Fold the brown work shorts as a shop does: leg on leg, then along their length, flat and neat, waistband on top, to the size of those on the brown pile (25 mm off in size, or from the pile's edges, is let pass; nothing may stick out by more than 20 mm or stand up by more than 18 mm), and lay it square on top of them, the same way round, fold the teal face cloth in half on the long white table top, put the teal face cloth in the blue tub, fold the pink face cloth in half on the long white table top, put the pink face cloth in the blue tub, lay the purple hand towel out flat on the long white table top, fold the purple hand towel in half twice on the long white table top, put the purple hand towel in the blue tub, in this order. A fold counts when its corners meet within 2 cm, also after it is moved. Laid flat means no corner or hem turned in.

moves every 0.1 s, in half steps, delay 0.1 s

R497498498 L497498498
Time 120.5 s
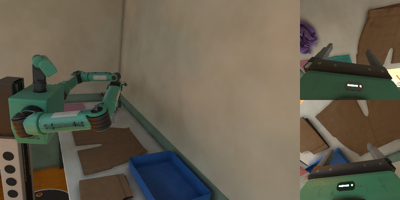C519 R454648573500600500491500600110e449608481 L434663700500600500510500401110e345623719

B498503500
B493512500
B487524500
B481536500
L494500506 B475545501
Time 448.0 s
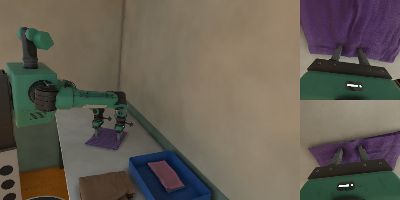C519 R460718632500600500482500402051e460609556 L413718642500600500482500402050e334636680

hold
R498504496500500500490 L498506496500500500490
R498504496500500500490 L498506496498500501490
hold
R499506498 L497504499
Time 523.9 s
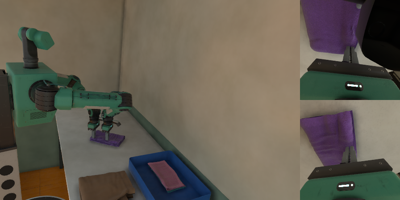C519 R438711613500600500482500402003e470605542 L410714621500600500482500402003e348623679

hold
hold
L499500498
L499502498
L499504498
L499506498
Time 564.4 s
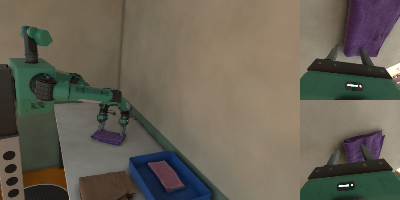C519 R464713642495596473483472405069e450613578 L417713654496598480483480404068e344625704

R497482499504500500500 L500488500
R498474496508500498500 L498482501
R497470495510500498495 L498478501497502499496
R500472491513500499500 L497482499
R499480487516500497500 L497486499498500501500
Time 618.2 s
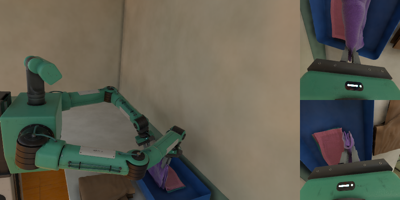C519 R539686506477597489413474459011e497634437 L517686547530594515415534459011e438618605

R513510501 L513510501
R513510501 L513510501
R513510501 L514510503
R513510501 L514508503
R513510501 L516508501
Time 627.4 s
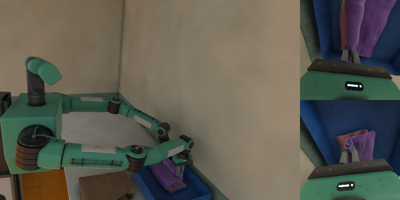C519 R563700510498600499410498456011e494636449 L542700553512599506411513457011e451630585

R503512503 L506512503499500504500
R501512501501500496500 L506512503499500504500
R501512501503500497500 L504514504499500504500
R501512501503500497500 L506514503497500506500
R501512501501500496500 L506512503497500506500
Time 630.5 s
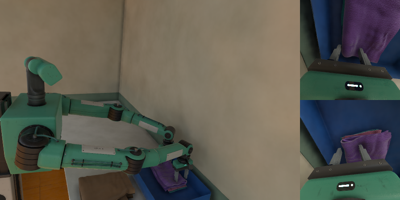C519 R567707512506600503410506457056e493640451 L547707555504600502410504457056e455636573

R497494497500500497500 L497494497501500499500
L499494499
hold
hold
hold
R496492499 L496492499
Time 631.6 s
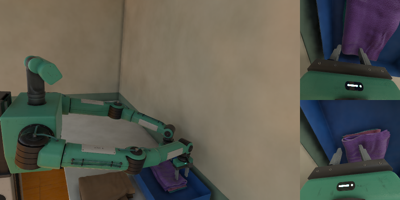C519 R568703512507600503410508457056e494637448 L547703555505600502410506457056e455632576

R496474499501500499500 L496476501500500497500
R496474499503500497500 L496474499
R496472496503500497500 L494474497
R494474494503500497500 L493476496501500499500
R493480493501500496500 L491478497
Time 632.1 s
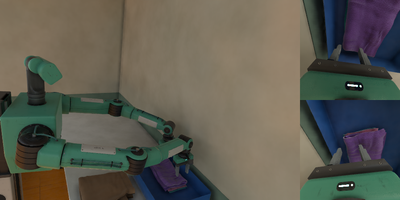C519 R567697512509599505410511457056e496634443 L547697555507600503410508457056e454629579

R491482494503500494500 L490478499501498499500
R490484493503500494500 L490478499501500496500
R490486490503500494500 L489480497
R488488486504500493500 L486482497501500499500e496488507
R486490486504500493500 L484484496501500499500e500488506
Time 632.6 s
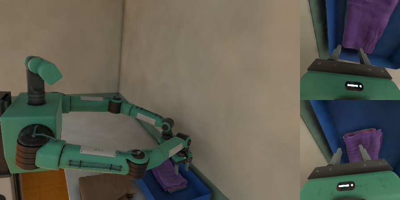C519 R566693510515599507411517458056e497634433 L545692554510599504410511457056e452625583

R484492482504500493500 L484484496500500497500
R481492482504500493500 L482484496500500497500
R481490482503500494500 L482484496
R480494483501500496500 L482488496501500499500
R484498485501500496500 L486490497501500499500
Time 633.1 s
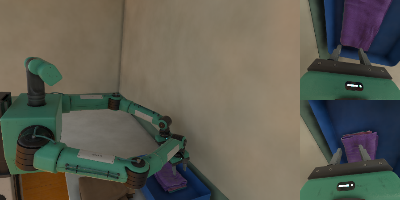C519 R562691505521597511412524459056e498634421 L541688553512599505411513457056e450622588

R488498489 L489494497501500499500
R493498496501500499500
hold
hold
hold
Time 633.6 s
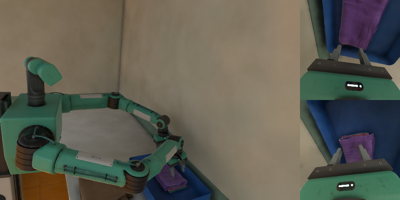C519 R560691504523597512413526459056e498635418 L539688553513599506411514457056e449622589

hold
hold
R500498500
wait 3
R494498497500500497479 L492492500500500500524
R490500493503500494500 L486488500
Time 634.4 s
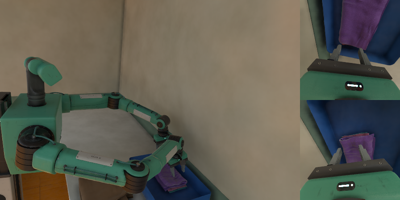C519 R560691504524596512413526459055e498635418 L539687553512599506411514457056e449622590

R486502486504500493500 L480482500500500497500
R483504483504498490500 L476478502
R480504483505498489500 L472474500501500499500
R480504483507500487500 L468474502503500497500
R483506483505500486500 L468476502
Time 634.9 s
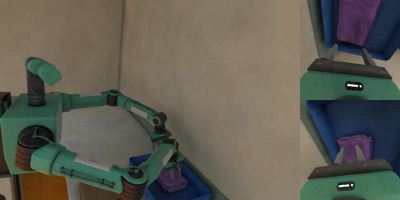C519 R556693500533593516416537460035e496637407 L533682553515599507411516458080e445618596

R484506485505500486488 L466478503500500497530
R483506486505500489500 L466478503
R481508488504500493500 L465480505
R483508489504500493500 L465482505
R483508489504500493500 L465482505e486488517
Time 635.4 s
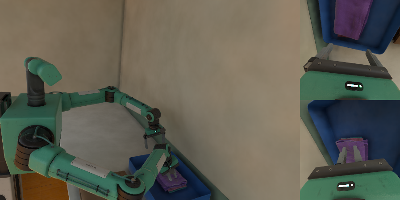C519 R552695496542588520420547462023e494639399 L524677554516598507411518458110e440615604

R481508490503500494500 L463482506e486486517
R481508490503500494500 L462482505e482486519
R484508490503500494500 L461484506e481490520
R484508490503500494500 L462486505e482494519
R489506492504500493500 L463484506e482494519
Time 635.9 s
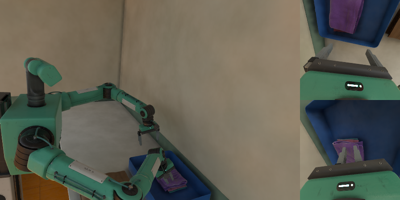C519 R548698493547585523423552463023e492641393 L514672555516598507411518458110e434611610

R490510493504500493500 L461488506e482496519
R491510497503500494500 L461488506e483498517
R496510499503500494500 L462490508
R497510500 L463490506
R499510499 L462490505
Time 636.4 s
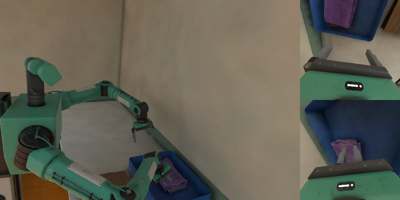C519 R547701492552582525426557465023e491644391 L504670557516598507411518458110e428610616

R497512500 L460492504
R497512500500500497500 L461492506
R497510500 L459492505501500501500
R499510499 L459494505
R499510499e500500503 L462494505
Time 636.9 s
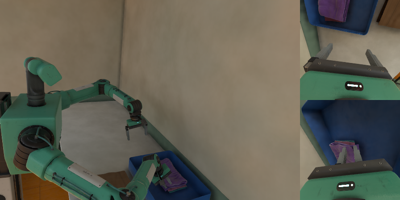C519 R547704492553581525427558465023e490646391 L494668558516598508411518458110e422609621

R499508499501500499500 L466496506
R497504500 L473496505
R499504499 L482498502
R499502499 L490498499
hold
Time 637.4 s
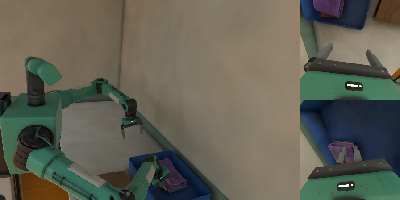C519 R547706492553581525427559465023e490646391 L488668559516598508411518458110e418609624

hold
L497498500
hold
R499498501
R501500501
R501500501
R501500501
R503500503
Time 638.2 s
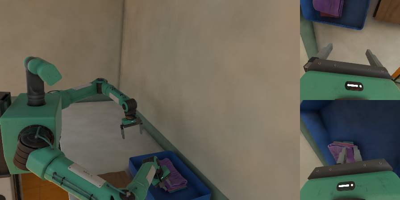C519 R547707492553581525427559465023e490647391 L488668559516598508411517458110e418609624

R503500503
R503498503
R503496503501500499500
R504494501
R503494500501500496500
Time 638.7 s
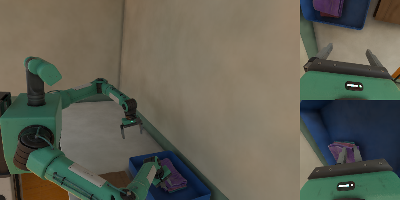C519 R549707493553581526427559465023e490647392 L488668559516598508411517458110e418609624

R501492501501500496500
R501494501501500496500
R504492501501500496500
R503492503501500496500
R503492503503500494500
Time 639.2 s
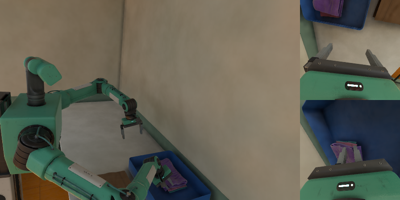C519 R550705494556578527430562466023e490647392 L488668559516598508411517458110e418609624

R503496503
R503496503503500497500
R503496503503500497500
R501498501
R501498501
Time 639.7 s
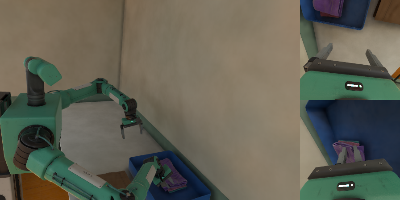C519 R551705495559576528432565467023e490648392 L488668559516598508411517458110e418609624

hold
hold
hold
hold
R497500500500500497500
hold
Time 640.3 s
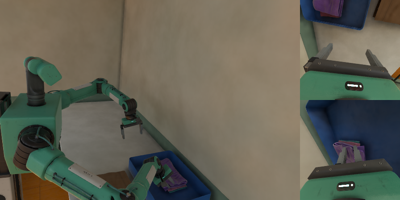C519 R551705495559575528432566467023e490648392 L488668559516598508411517458110e418609624

R497502500
R499502499
R499504499
R500502500
R501502501
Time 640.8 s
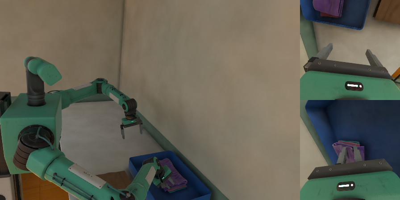C519 R552706495560575528432566467023e490649392 L488668559516598508411517458110e418609624

hold
R499500501
hold
hold
R499498499
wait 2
R499496501500502500500
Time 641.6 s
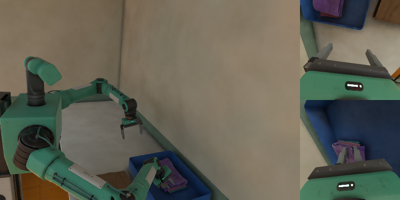C519 R552706495560575528432566467023e490649393 L488668559516598508411517458110e418609624

R501494504
R501492504
R501492504e506492508
hold
hold
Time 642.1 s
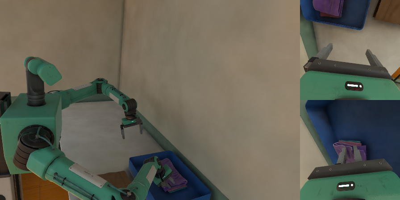C519 R553705496560575528432566468023e491648394 L488668559516598508411517458110e418609624

hold
R496500499501500501491
R493502499501498501486
R494502497
R494502497500500500495
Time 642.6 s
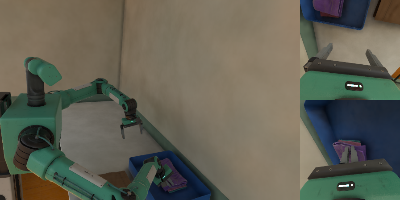C519 R552706496559575529432566468008e490648394 L488668559516598508411517458110e418609624

hold
R496500499
hold
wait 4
R496494499499500501500
R491490497497500503500
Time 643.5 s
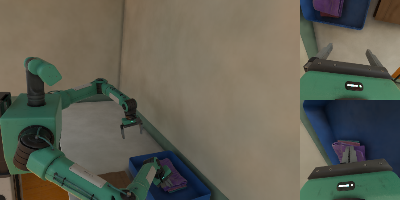C519 R551707496559576528431565468003e490648393 L488668559516598508411517458110e418609624

R487488496496500504500
R483490495497500506500
R483494495496500507500
R483498495496500507500
R483500495496500507500
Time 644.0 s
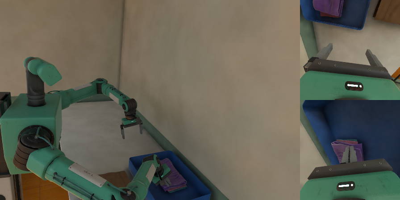C519 R548705495555580526428561466003e491646393 L488668559516598508411518458110e418609624

R486502495496500507500
R489504497497500506500
R490504499499500504500
hold
hold
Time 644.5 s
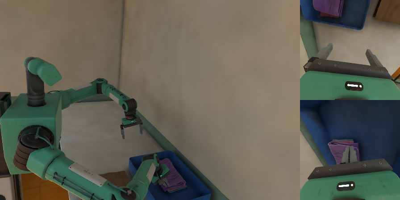C519 R545706494551583524425556464003e491646393 L488668559516598508411517458110e418609624

hold
R496500499
R493502499500500500510
R497500500500500500507
R501496501500500500510
R506492503
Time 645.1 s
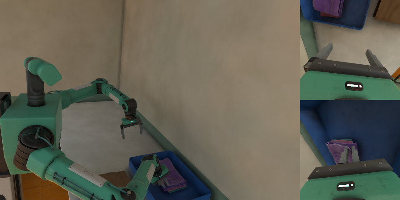C519 R545706494551583524425556464018e491647393 L488668559516598508411518458110e418609624

R506492503
hold
hold
R496496499499500501500
R493494496499500504500
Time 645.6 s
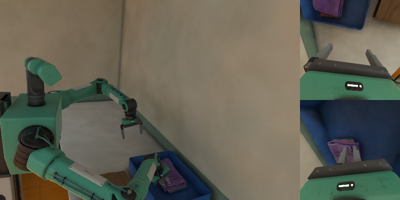C519 R546705495550583524425555464019e491646394 L488668559516598508411517458110e418609624

R490492496499500504500
R490492496499500504500e503488500
R490490496499500504500
R489488495496500504500
R487486493497500506500
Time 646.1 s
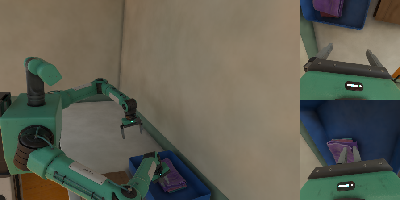C519 R543703494546586522423551463019e492643393 L488668559516598508411518458110e418609624

R487484493496500507500
R487478493496500507500
R486474495497500509500
R487474496496500510500
R490476496494500509500
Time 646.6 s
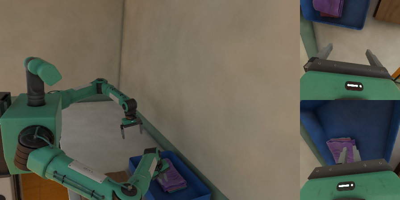C519 R540698492540590519419544462019e492640393 L488668559516598508411517458110e418609624

R493484499
hold
hold
R499498499
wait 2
R499498499
R500500497
hold
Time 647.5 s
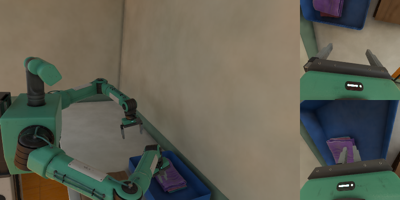C519 R540696492538591518418542461019e492639393 L488668559516598508411517458110e418609624

hold
hold
R496484499500500503522
R494470494499500504540
R488458489497500506530
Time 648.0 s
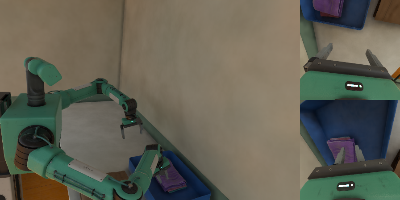C519 R540693491536591517417540461055e493638393 L488668559516598508411517458110e418609624

R484454485496500507530
R483448480494500509500
R481444476494500509524e501464490
R478442474496500510500
R475444474496500510505
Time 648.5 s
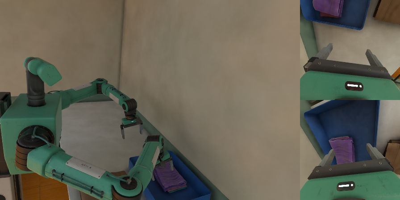C519 R535680486529595514414532459107e492630389 L488668559516598508411517458110e418609624

R475446474496500510500
R477452472496500507500
R481458476497500506500
R483466480497500506500
R488480489
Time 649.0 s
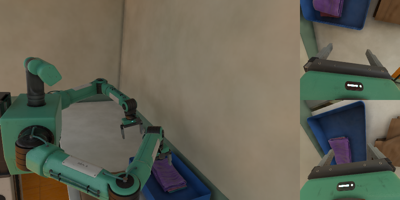C519 R529668479522597511413525458110e491624385 L488668559516598508411518458110e418609624

hold
hold
hold
hold
hold
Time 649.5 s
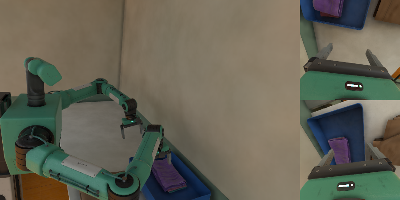C519 R529667479522597511412524458110e491624384 L488668559516598508411517458110e418609624

R497498500
hold
hold
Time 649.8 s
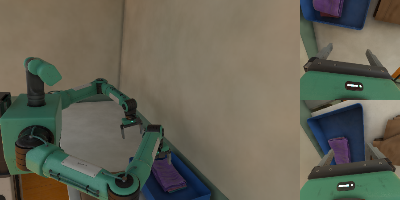C519 R529667479522597511412524458110e491624384 L488668559516598508411517458110e418609624

R497498500
done
